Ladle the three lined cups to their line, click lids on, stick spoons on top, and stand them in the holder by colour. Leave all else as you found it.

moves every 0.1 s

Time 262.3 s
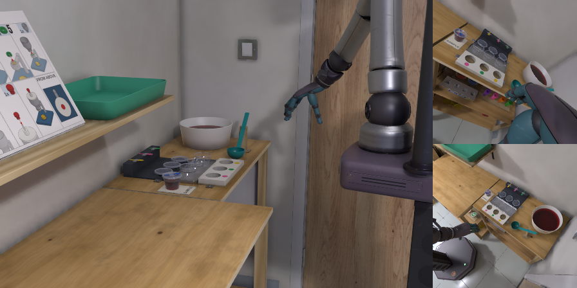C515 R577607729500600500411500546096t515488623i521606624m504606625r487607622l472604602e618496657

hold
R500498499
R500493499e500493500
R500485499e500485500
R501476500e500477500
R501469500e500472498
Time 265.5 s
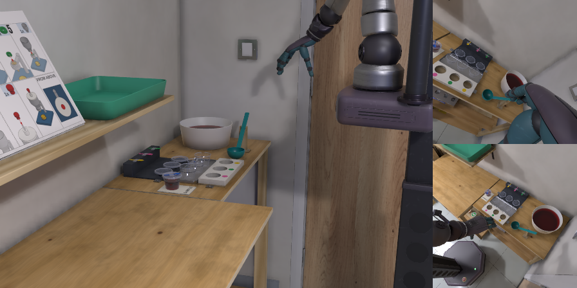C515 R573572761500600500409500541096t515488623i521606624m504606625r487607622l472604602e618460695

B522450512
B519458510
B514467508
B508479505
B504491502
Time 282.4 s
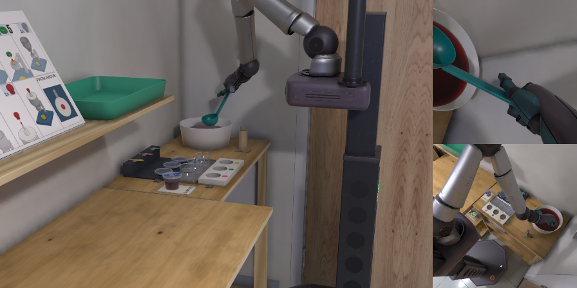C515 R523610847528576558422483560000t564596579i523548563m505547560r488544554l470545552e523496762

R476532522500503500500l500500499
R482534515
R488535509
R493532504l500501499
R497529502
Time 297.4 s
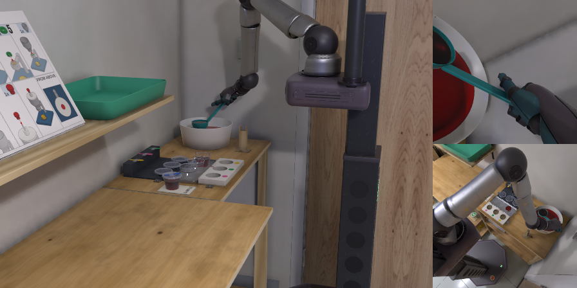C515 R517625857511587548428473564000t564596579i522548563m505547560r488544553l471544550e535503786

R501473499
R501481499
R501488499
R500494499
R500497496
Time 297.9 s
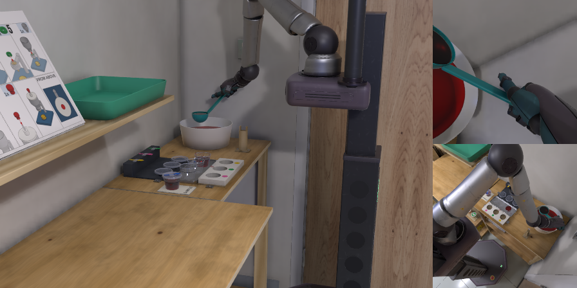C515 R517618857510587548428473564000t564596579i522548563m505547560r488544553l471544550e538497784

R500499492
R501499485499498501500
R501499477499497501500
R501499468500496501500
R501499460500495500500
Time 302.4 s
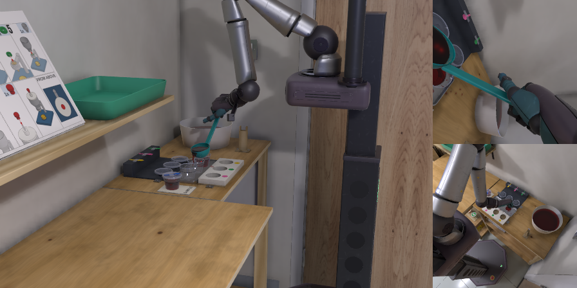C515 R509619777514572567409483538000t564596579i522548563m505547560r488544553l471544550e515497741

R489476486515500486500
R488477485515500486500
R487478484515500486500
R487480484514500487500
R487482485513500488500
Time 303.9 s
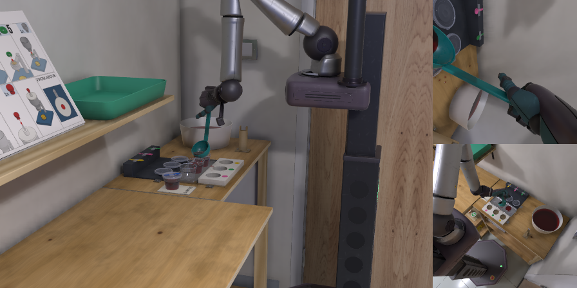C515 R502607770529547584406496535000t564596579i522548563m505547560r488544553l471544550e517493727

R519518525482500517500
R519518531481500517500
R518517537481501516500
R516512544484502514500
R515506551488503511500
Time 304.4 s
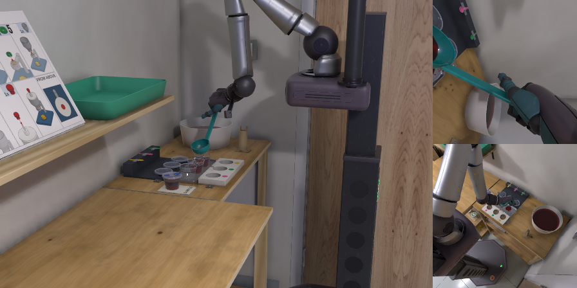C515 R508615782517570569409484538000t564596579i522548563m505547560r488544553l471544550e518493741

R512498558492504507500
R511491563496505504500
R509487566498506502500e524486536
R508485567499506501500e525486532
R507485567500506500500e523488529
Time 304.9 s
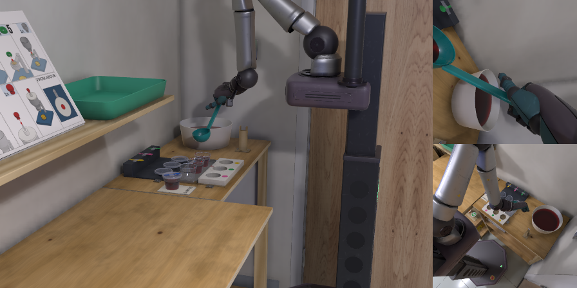C515 R512613806517576563413482545000t564596579i522548563m505547560r488544553l471544550e526489757

R508485567500506500500e522490525
R508486566500507500500e519494523
R508488566500507501500
R507492565500507501500
R507498563500507500500
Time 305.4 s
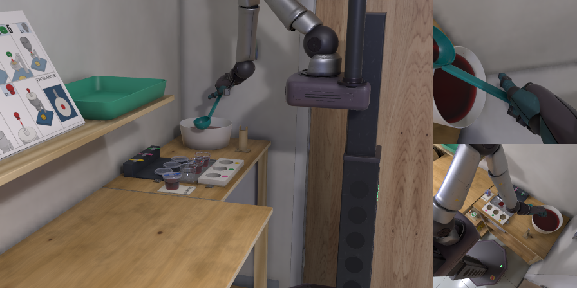C515 R515608832523576561417482553000t564596579i522548563m505547560r488544553l471544550e533487766

R505507558500507500500
R502516551500506500500
R499527540500505501500
R497534529
R497538519500502501500
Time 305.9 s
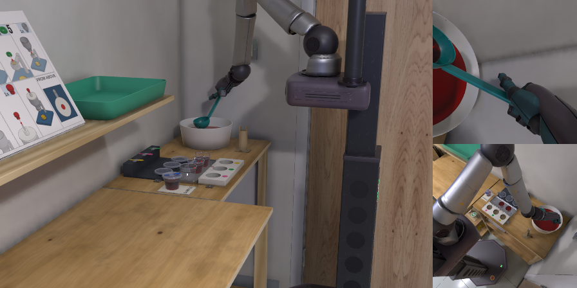C515 R515613851527576559422482559000t564596579i522548563m505547560r488544553l471544550e531496776

R497538511
R498535505e491533515
R500530502e493528512
R501522500e496520509
R501515500501500500500e497514506
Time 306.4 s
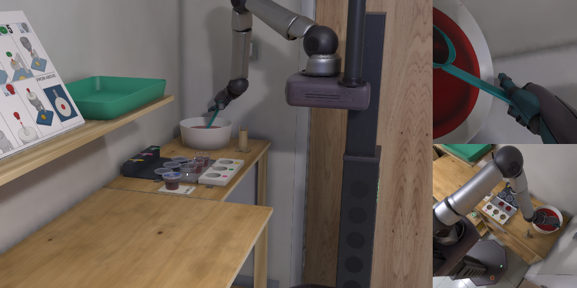C515 R514627855528576559423482561000t564596579i522548563m505547560r488544553l471544550e528509782

R501508499
R501504499
hold
hold
hold
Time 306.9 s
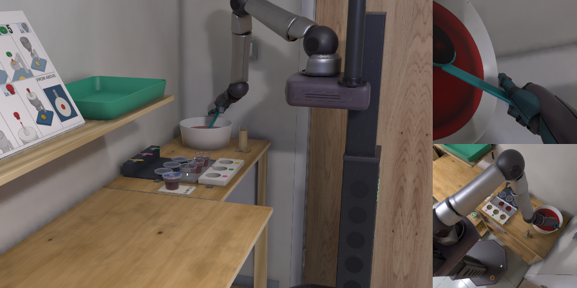C515 R515631855528576559423481560000t564596579i522548563m505547560r488544553l471544550e527511783

hold
hold
hold
R500499499
hold
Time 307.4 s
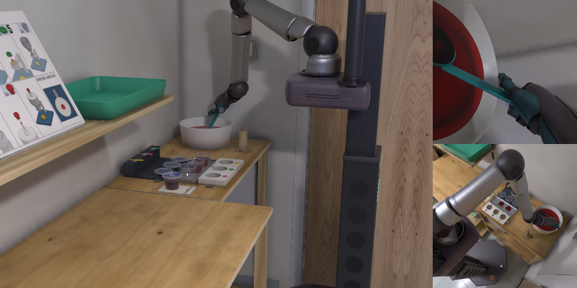C515 R514631855528576559423481560000t564596579i522548563m505547560r488544553l471544550e527511783

hold
R501499499
hold
hold
hold
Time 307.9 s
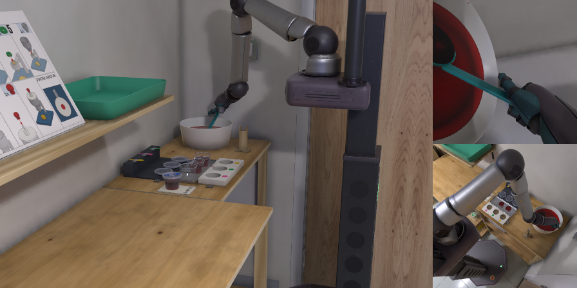C515 R514631855528576559423481560000t564596579i522548563m505547560r488544553l471544550e527511782

hold
hold
hold
R501498499
R501497499
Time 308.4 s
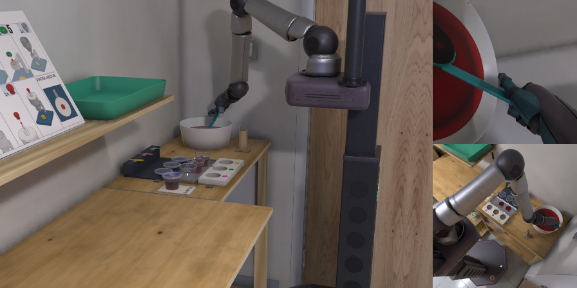C515 R514631855528576559423481560000t564596579i522548563m505547560r488544553l471544550e527511782

R501494499
R501492499
R501490499
R502490499499500500500
R503493499498500502500
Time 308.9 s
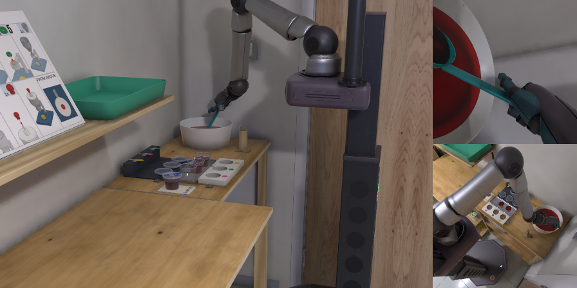C515 R514628855528576559422481560000t564596579i522548563m505547560r488544553l471544550e528508782

R504497501497500505500
R506505502495500508500
R507511504493500511500
R508514504492500512500
R508513504491500513500
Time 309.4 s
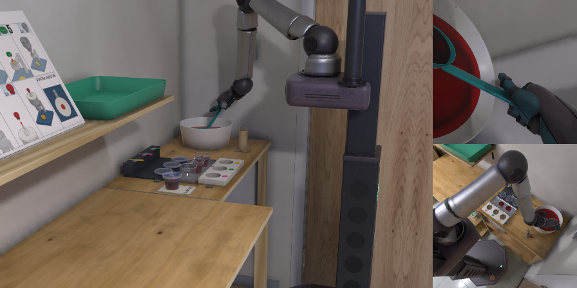C515 R516629855522581555424479562000t564596579i522548563m505547560r488544553l471544550e534508788

R507504503493500511500
R505493502494500509500
R503479500
R501470499
R501466499499500502500
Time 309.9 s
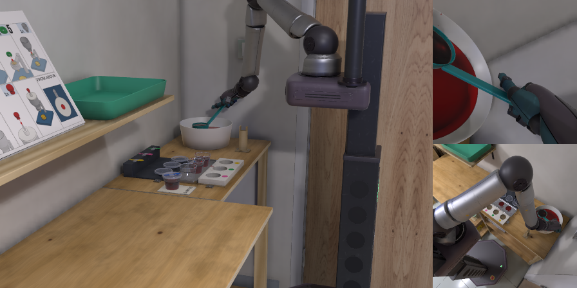C515 R517628856511587548427475564000t564596579i522548563m505547560r488544553l471544550e542504792

R501467499
R501473500
R501480499
hold
hold
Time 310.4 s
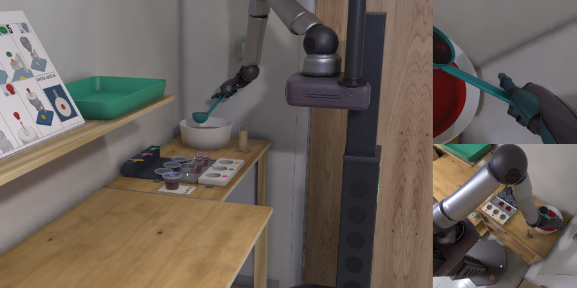C515 R517618856510587547427474564000t564596579i522548563m505547560r488544553l471544550e545496789

R500497496
R500498492500499500500
R500498483500498500500
R499499475499497500500
R498499465499496501500
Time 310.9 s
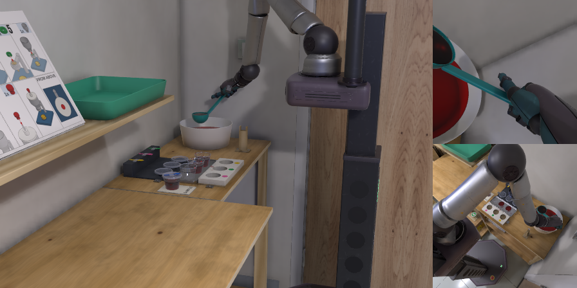C515 R517617854510587548426474563000t564596579i522548563m505547560r488544553l471544550e545494787

R497499456499495501500e497493491
R496500448500494501500e495493489
R496502442500494500500e491495488
R495504440500494500500
R494505438500494500500
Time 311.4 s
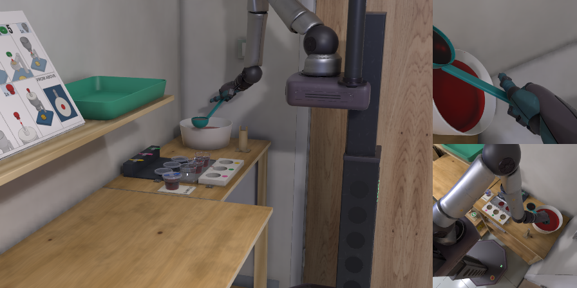C515 R515618833506587548422474557000t564596579i522548563m505547560r488544553l471544550e542492783

R493506438499494501500
R493508437499495501500
R493509438499495501500
R492510437500495500500
R492510437500495500500
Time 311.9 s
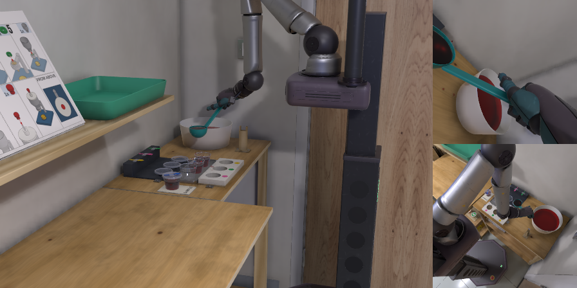C515 R512621808502588548418474551000t564596579i522548563m505547560r488544553l471544550e533494776

R492509437500495500500e473516479
R493509437499496500500e474517478
R493509438499496500500e475518477
R493510440499496500500e474520475
R493511444499496500500e475521474
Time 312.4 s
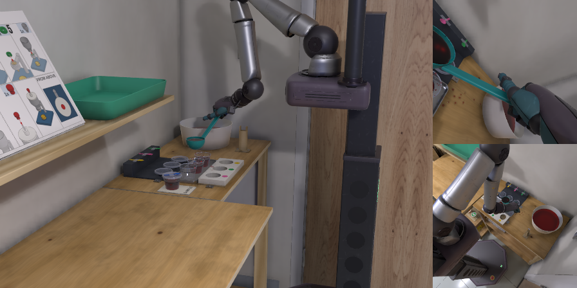C515 R508625784500587548415474546000t564596579i522548563m505547560r488544553l471544550e522501767

R494511449e477521475
R496511456500498501500e479521478
R497509465e483519482
R499508474499499500500e489515488
R499506483499499500500
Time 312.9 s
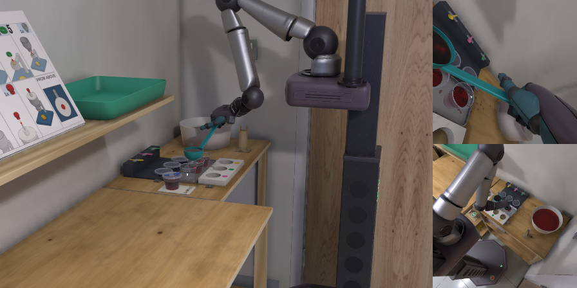C515 R506629767498587549414474543000t564596579i522548563m505547560r488544553l471544550e514509758

R500504489
R500502494
hold
hold
hold
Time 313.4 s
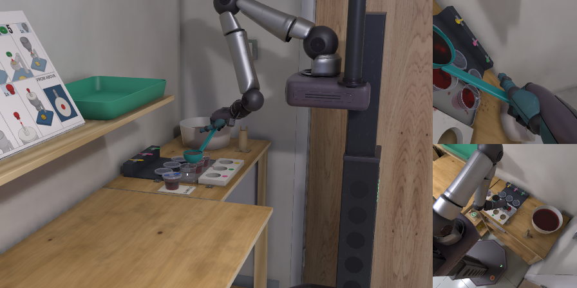C515 R506631764498588548413474543000t564596579i522548563m505547560r488544553l471544550e512511757

hold
hold
hold
R502500501
hold
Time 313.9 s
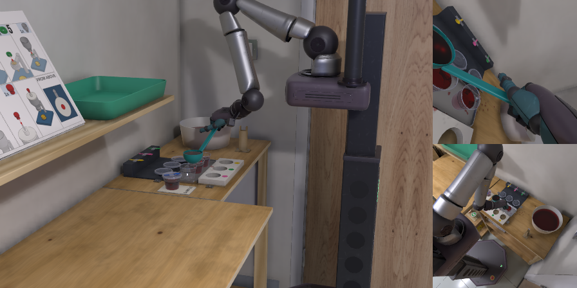C515 R506631764498588548413474543000t564596579i522548563m505547560r488544553l471544550e512511757

hold
R501499501
hold
hold
hold
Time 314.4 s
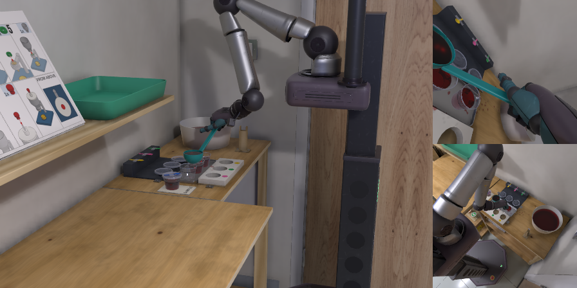C515 R506631764498588548413474543000t564596579i522548563m505547560r488544553l471544550e512511757

hold
hold
hold
R501497500501500500500
R500495499502500498500
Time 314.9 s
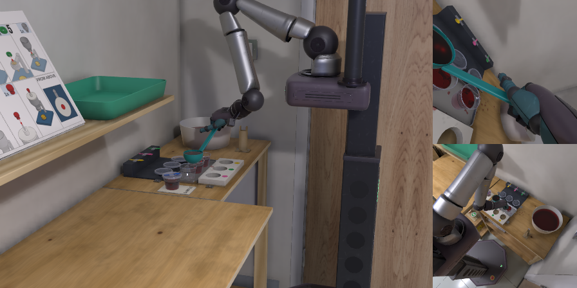C515 R506631764498587549413474543000t564596579i522548563m505547560r488544553l471544550e512511757

R499490498505500496500
R497486497507500494500
R496481495510500492500
R494478494511500490500
R493476492513500488500
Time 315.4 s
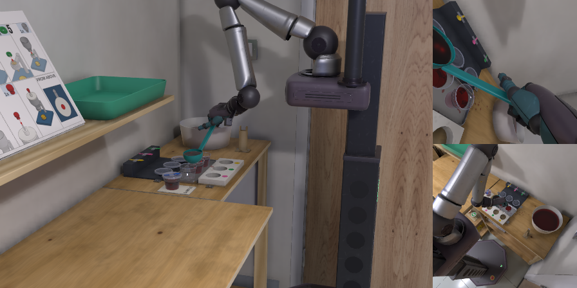C515 R505625763505582558411478540000t564596579i522548563m505547560r488544553l471544550e513505751

R492475490514501487500
R491475489514501487500
R490475488515500486500
R489476487515500486500
R489477485515500486500
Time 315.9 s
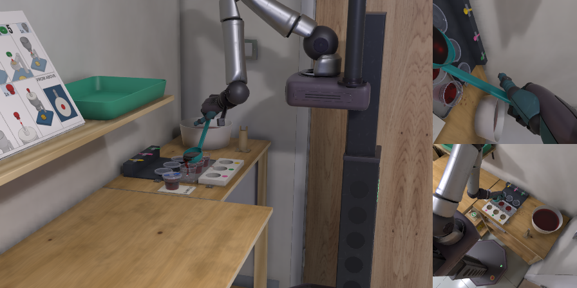C515 R501615759520566573408487537000t564596579i522548563m505547560r488544553l471544550e515499740

R488478485514500487500
R487480484514500487500e498501481
R487482485513500488500
R488485486512500489500
R491488489510500491500
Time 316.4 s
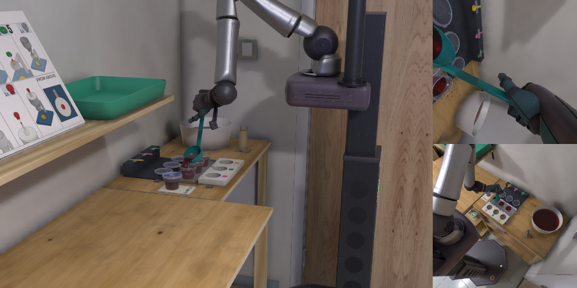C515 R496607753530546584406497535000t564596579i522548563m505547559r488544553l471544550e514498732

R494492492507500494500
R497495496504500496500
hold
R502500502500500501500
R504502504497500503500
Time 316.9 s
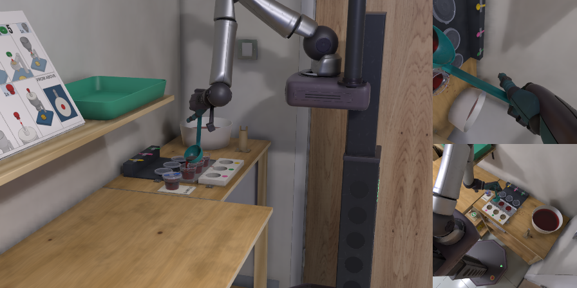C515 R494604751532539586406500535000t564596579i522548563m505547559r488544553l471544550e513499730

R508505508493500506500
R512509513490500509500
R516513518486500513500
R518517521483500516500
R519519526481500517500
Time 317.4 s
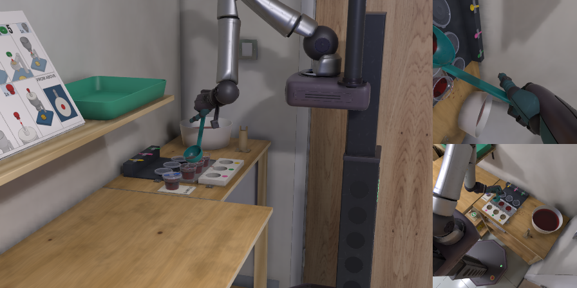C515 R498609756526554580407493535000t564596579i522548563m505547559r488544553l471544550e515497735

R519519532481500517500
R517514540483500515500e511496541
R515509548487500512500
R512501556491500508500
R509495562
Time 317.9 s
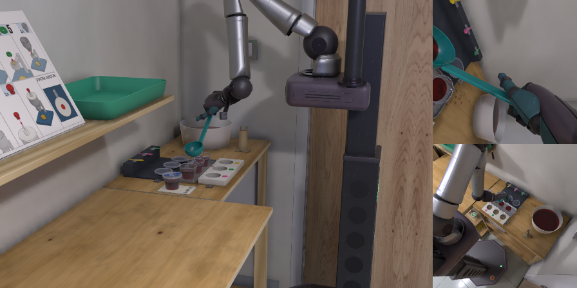C515 R503615772514573567409483538000t564596579i522548563m505547559r488544553l471544550e519495750

R507490566498500501500
R506487568500500499500e528482532
R505486569502500498500e528483530
R505485570
R505485570502500499500
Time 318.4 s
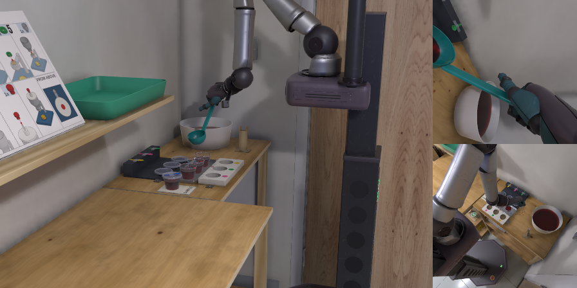C515 R505611798514573566409483538000t564596579i522548563m505547559r488544553l471544550e530488763

R505485570502500499500
R504485569502500498500
R504485569502500498500
R503485568503500497500e519497519
R503485567505500497500e515500518
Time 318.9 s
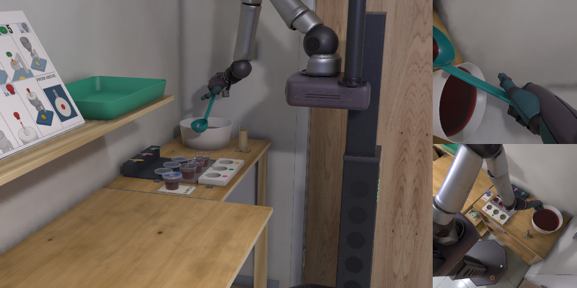C515 R506605826517571568409485538000t564596579i522548563m505547559r488544553l471544550e539484771

R501485563507500495500e509503514
R499485558508500493500
R495485547511500491500
R492486535513500489500
R488488519515500486500
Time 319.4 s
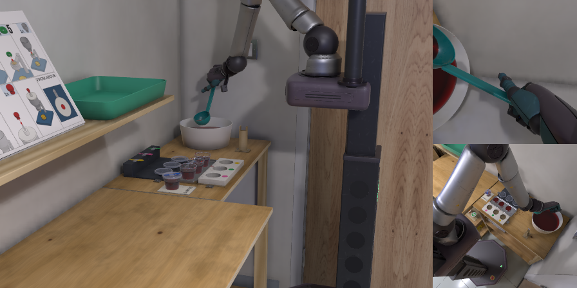C515 R506600847522562575408489537000t564596579i522548563m505547559r488544553l471544550e539487773

R486489507517500484500
R483491498519500483500
R481493493519500483500
R480495490520500483500
R479496488519500483500e468526475
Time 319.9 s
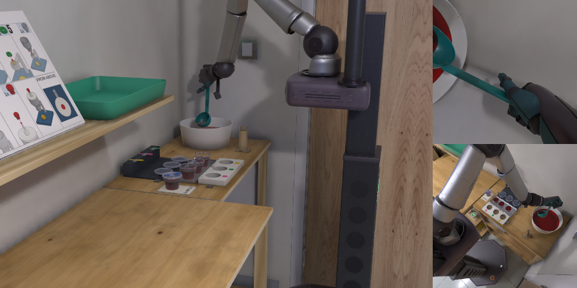C515 R499595850534533588406502535000t564596579i522548563m505547559r488544553l471544550e525494763

R478497484519500483500e470528475
R478497481519500483500m500501497e472529475
R477498477519500483500
R477499475519500483500
R479500475518500484500
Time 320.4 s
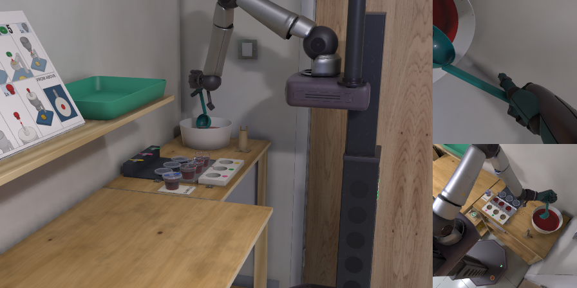C515 R490593842538501593408515537000t564596579i522548563m505547559r488544553l471544550e514505753

R481501477516500485500
R485502482513500488500
R490502487509500492500
R495501493
R498500497503500498500
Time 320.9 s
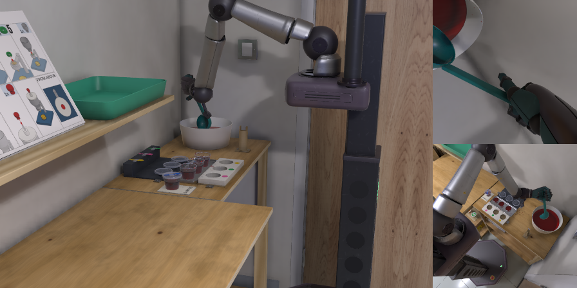C515 R484593835536479591411522541000t564596579i522548563m505547559r488544553l471544550e508514746

hold
R501500500
hold
hold
hold
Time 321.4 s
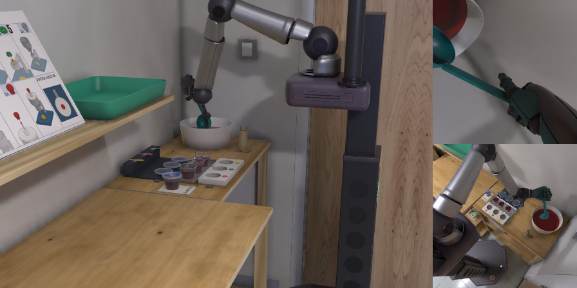C515 R483593835536478590412522541000t564596579i522548563m505547559r488544553l471544550e508515746

hold
hold
hold
hold
hold
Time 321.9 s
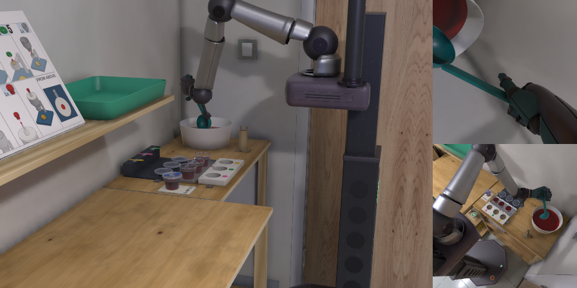C515 R483593835536478591412522541000t564596579i522548563m505547559r488544553l471544550e508515746

hold
hold
hold
hold
hold
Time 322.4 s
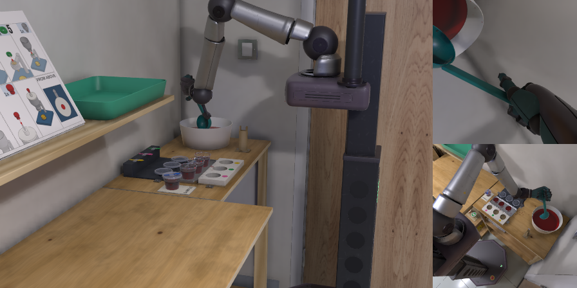C515 R483593835536478591412522541000t564596579i522548563m505547559r488544553l471544550e508515746

hold
hold
hold
R503498503498500502500
R506497505496500503500
